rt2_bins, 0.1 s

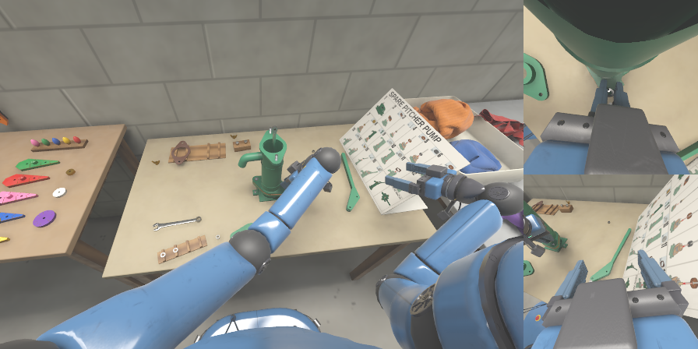R 478 -491 199, 78 37 -50, 43 -90 0, 94. L 562 -152 88, 34 36 -87, 73 -69 0, 15. Base. Camera 106 -9 716, 63 -7 -78, -11 -99 0

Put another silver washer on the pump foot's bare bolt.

0 128 128 128 128 128 128 0 129 128 126 128 128 128 220 128 128 128
